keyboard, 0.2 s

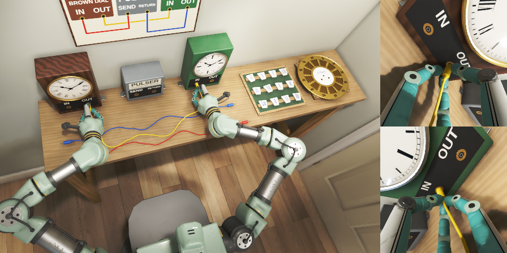R 176 950 641, -29 33 90, 10 94 -32, 0, tips 0 -10 142, 3 7 146, -5 5 146. L -268 953 502, -28 37 89, -11 -93 35, 14, tips 0 23 146, 10 -5 147, -9 -6 148. Base. Camera 995, 13 89 43, 99 -14 0

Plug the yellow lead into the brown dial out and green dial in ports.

R> z8 L> r1 thumb 0 1 0
